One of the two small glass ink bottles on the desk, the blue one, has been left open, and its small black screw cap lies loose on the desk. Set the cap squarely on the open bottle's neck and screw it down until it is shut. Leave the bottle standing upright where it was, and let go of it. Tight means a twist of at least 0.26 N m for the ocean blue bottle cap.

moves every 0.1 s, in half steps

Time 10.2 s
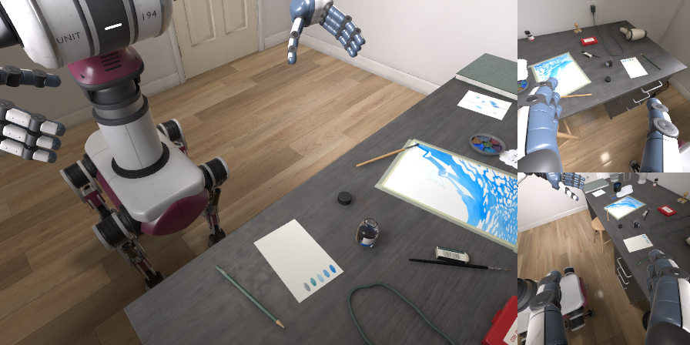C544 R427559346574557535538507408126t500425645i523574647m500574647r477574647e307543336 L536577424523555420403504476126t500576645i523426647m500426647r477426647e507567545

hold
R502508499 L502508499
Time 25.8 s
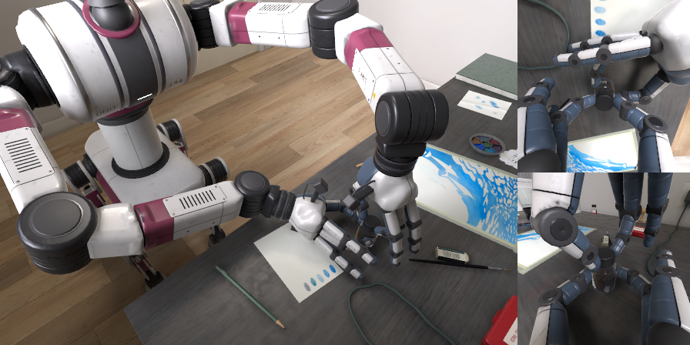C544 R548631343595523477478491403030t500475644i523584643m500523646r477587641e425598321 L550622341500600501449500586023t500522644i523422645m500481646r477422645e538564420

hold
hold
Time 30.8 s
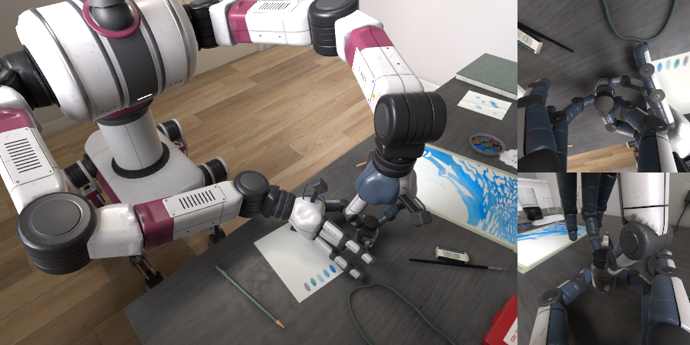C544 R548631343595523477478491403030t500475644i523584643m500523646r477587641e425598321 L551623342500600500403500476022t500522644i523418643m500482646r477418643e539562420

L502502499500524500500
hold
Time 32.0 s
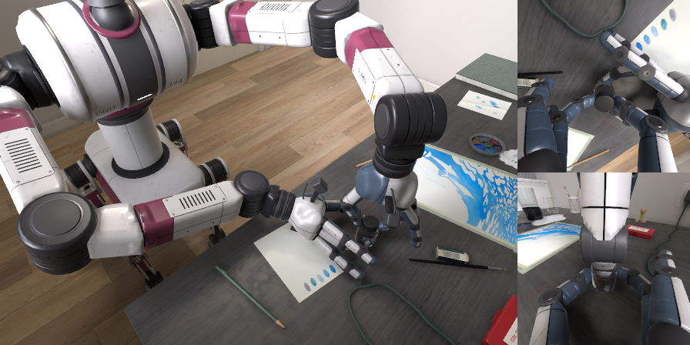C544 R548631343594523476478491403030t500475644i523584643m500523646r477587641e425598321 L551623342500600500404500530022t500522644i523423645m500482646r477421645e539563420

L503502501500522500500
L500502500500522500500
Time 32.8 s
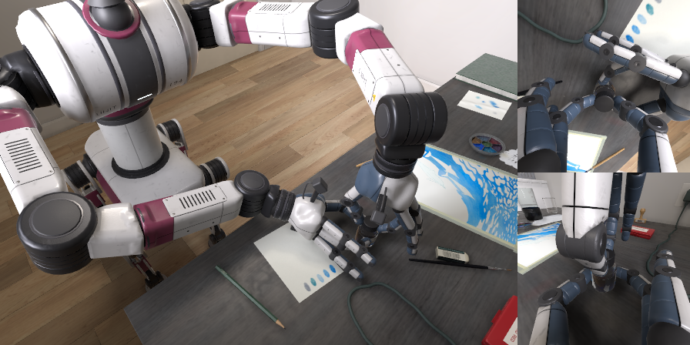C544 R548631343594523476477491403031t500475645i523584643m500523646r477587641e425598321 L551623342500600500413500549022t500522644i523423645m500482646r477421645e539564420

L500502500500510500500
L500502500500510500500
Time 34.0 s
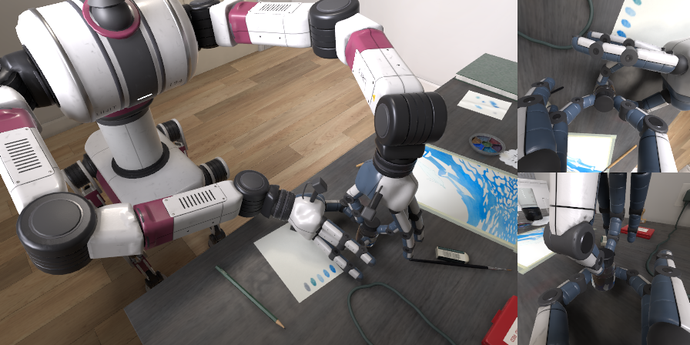C544 R548631343594523476477491403030t500474645i523584643m500522646r477587641e425598321 L551623342500600500422500563022t500522644i523423645m500481646r477421645e539564420

L499502498501510502500
L499502498500510500500
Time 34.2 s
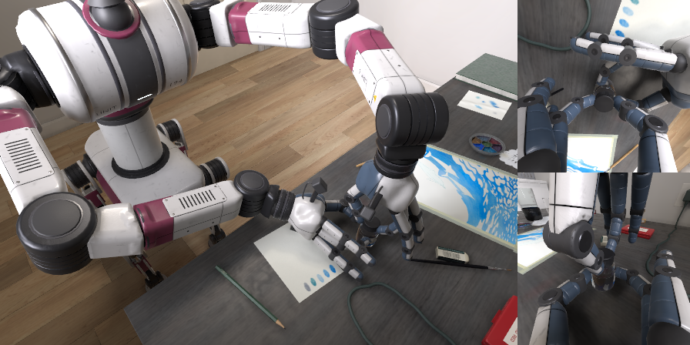C544 R548631343594523476477491403030t500475645i523584643m500522646r477587641e425598321 L551623342500600500423500564022t500522644i523423645m500482646r477421645e539564420

L500502500500510500500
L500502500500510500500
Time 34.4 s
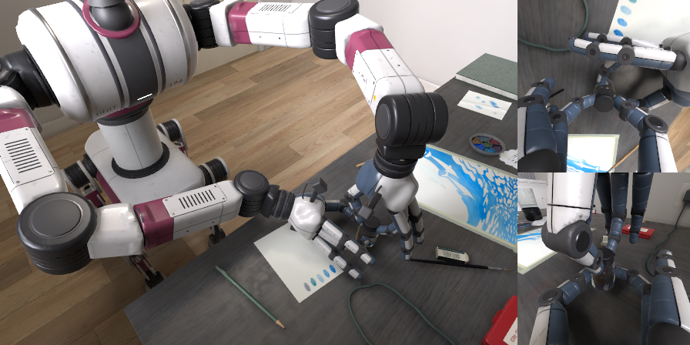C544 R548631343594523476477491403030t500474645i523584643m500522645r477587641e425598321 L551623342500600500426500567022t500522644i523423645m500482646r477421645e539564420

R500500500500500500500 L500500500500498500500
Rt500528488m500462481
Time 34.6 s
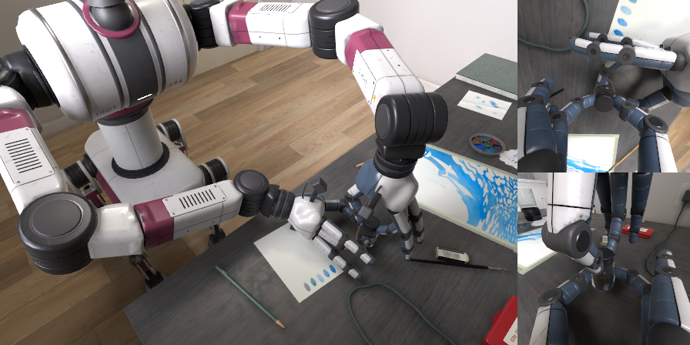C544 R548631343594523475477492403030t500475645i523584643m500522645r477587641e425598321 L551623342500600500424500565022t500522644i523423645m500482646r477421645e539564420

hold
hold
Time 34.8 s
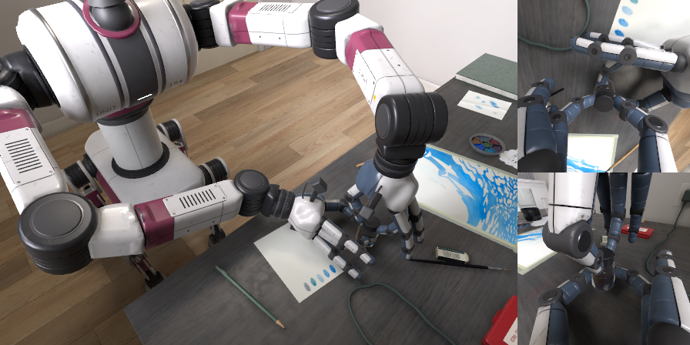C544 R548631343594523475477492403030t500475645i523584643m500522645r477587641e425598321 L551623342500600500424500565022t500522644i523423645m500482646r477421645e539564420

hold
Rt500521492i500504498m500470487 L500502500500494500500t500480492m500529486
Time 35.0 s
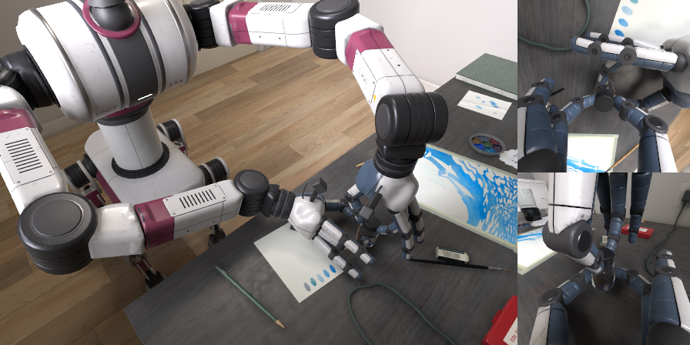C544 R548631343594523475477492403030t500475645i523584643m500522645r477587641e425598321 L551623342500600500424500565022t500522644i523423645m500481646r477421645e539564420

Rt500508498i500501499m500489497 L500502500500486500500t500493498m500511497
Rt500499500i500499500m500501500 L500502500500484500500t500501500m500499500
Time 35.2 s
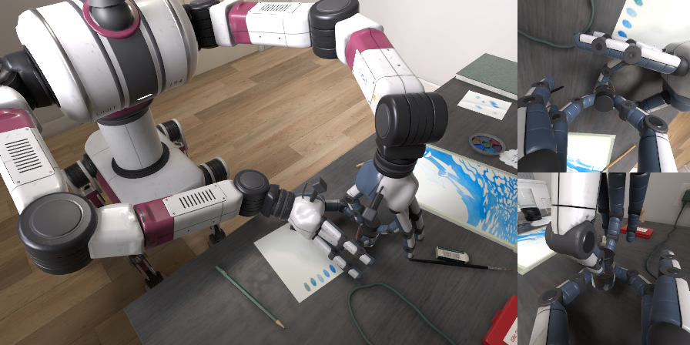C544 R548631343594523475477491403031t500474645i523585642m500523646r477587641e425598321 L551623342500600500420500560024t500522644i523423645m500480646r477421645e539564420

Rt500498500i500499501m500502500 L500502500500484500500t500502500m500498500
Rt500497500m500502500 L500500500500490500500t500503500m500498500
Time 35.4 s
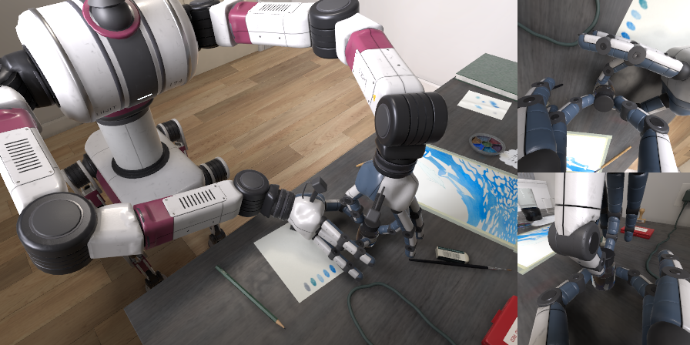C544 R548631343594523476477491403035t500472645i523585643m500525646r477587641e425598321 L551623342500600500417500555027t500524644i523423645m500479646r477421645e539564420

Rt500496500m500503500 L500496500t500504500m500497500
R490498503t500488499i500508495m500513500r500507495 L500488500t500514500i500489494m500486500r500489493
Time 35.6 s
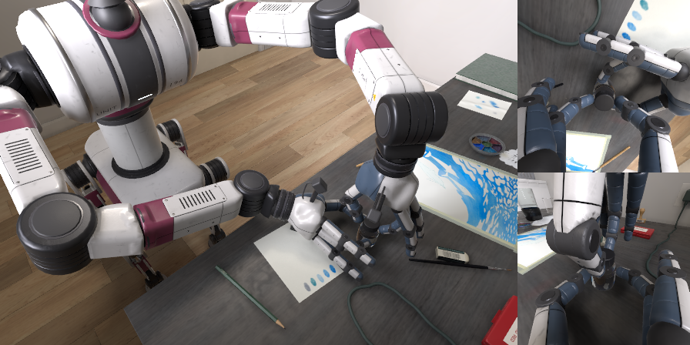C544 R548631343594523476477491403039t500470645i523585643m500526646r477587641e425598321 L551623342500600500416500555031t500526644i523422645m500477646r477420645e539563420

R476496505t500481500i500513491m500520501r500511492 L498476501t500518500i500483491m500481500r500487492
R462492508t500482500i500510493m500519501r500511491 L496460504494500496500t500515500r500486492
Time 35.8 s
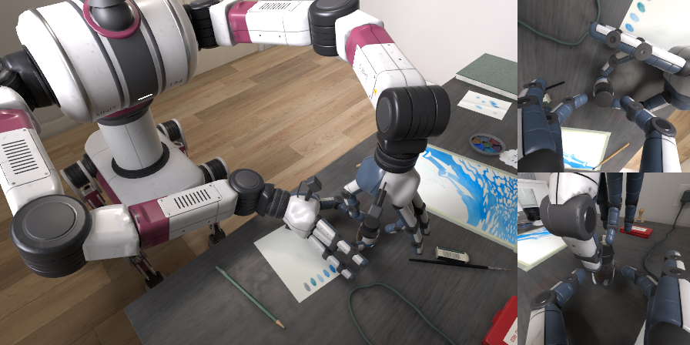C544 R546631343594523476477491403055t500463645i523591639m500535646r477592638e423598320 L551621342500600500416500555048t500534645i523414641m500468647r477413641e539562420

R454486511501500502500m500512500r500508493 L492450511487500491500i500486490r500487491
R451482513502500508500i500505496r500506495 L487446520476500483500i500490492r500490492
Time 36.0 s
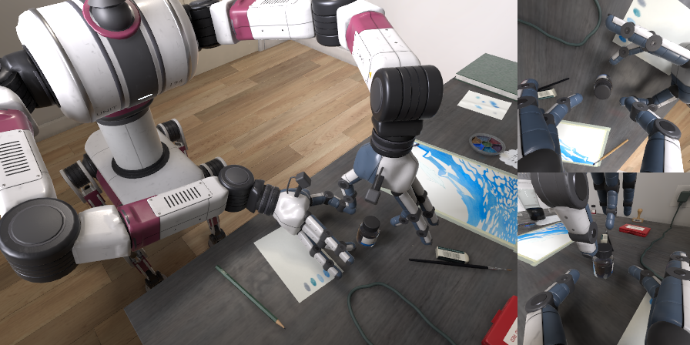C544 R539629345594524476477492403076t500453645i523596635m500546647r477598632e420597318 L550614343505600493417508555064t500541644i523404634m500460646r477403634e541559424

R451480513504500516500r500505496 L484448526468500476500r500493494
R453476512506500521500i500504496 L480452532463500474500i500496497
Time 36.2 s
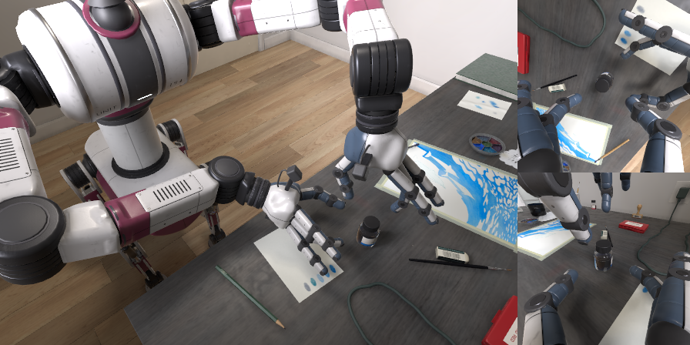C544 R534627346592530476478492403078t500451645i523599633m500547647r477602630e418593315 L548608346515597480418523552065t500542644i523399630m500459646r477399631e544555434

R454472511505500524500i500504496 L475458535461500475500i500498498
R456470511506500526500i500504496 L472464538461500475500i500499499
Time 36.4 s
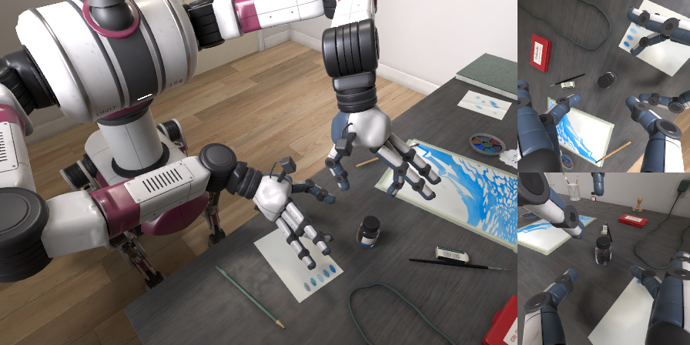C544 R529624347589538477478492403079t500451645i523598633m500547647r477602629e416586313 L546604349524591466421539548066t500542644i523398630m500459646r477398630e547553444

R458468510506500526500i500502498 L471468541463500474500r500499499
R462466510505500524500 L470474539466502477500
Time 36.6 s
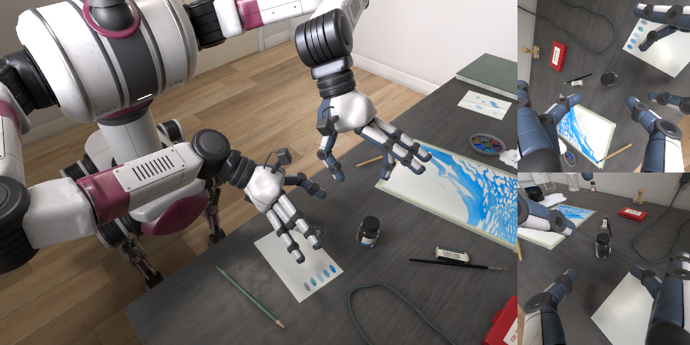C544 R525621348586546478479492403079t500451645i523597634m500547647r477602629e415579311 L543600353533583454425552541066t500543644i523398629m500459646r477398629e549552454

R470468508504500522500 L472480534471502481500
R479474506504500516500i500506495 L479488526479500484500
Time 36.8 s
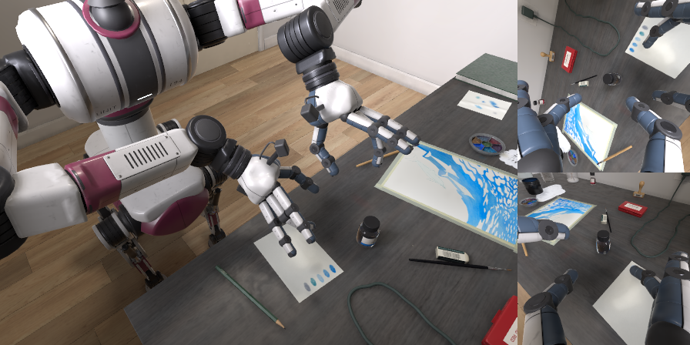C544 R522618349582553479480492402079t500451645i523596635m500547647r477602629e414573311 L540598357537575446429561536066t500543644i523398629m500459646r477398629e549553461

R487482504504500512500 L487492518486500489500
R492490502i500507494 L493496508493500495500
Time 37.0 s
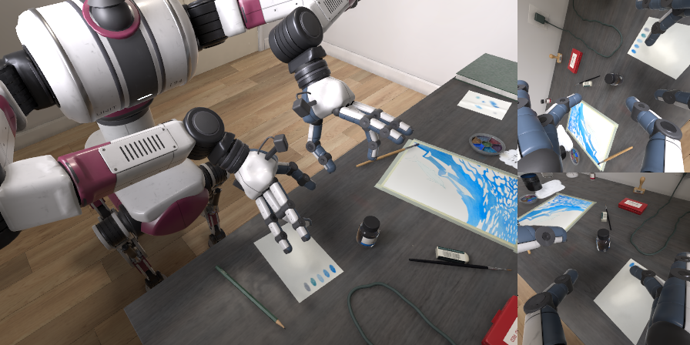C544 R520616350580556479480493402079t500451645i523601631m500547647r477602629e414569311 L539597358540571442432565533066t500543644i523398629m500459646r477398629e550554464

Ri500503497
R500500500 L500502500
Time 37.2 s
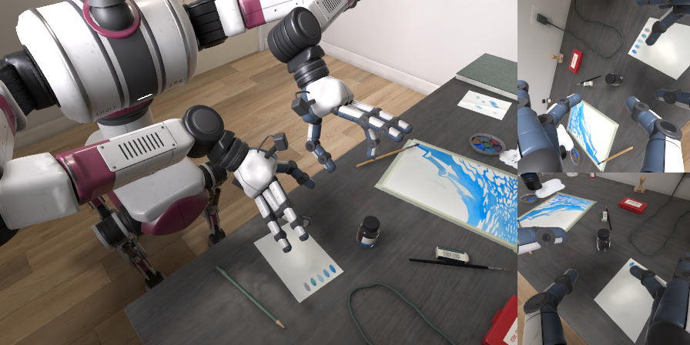C544 R520616350580556479480493402079t500451645i523603629m500547647r477602629e414568311 L539597358540571442432566532066t500543644i523398629m500459646r477398629e550554464

hold
hold
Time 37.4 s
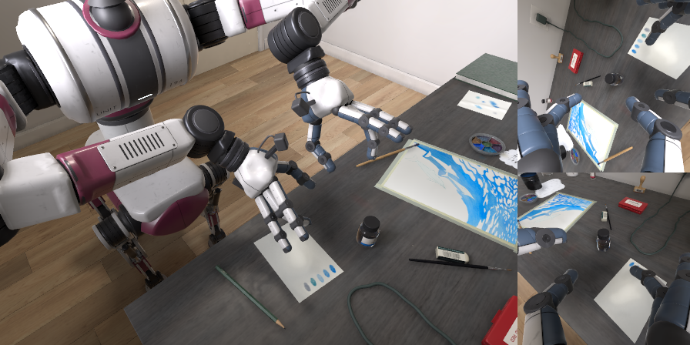C544 R520616350580556479480493402079t500451645i523603629m500547647r477602629e414568311 L539598358540571442432565532066t500543644i523398629m500459646r477398629e550554464

L500500500
hold
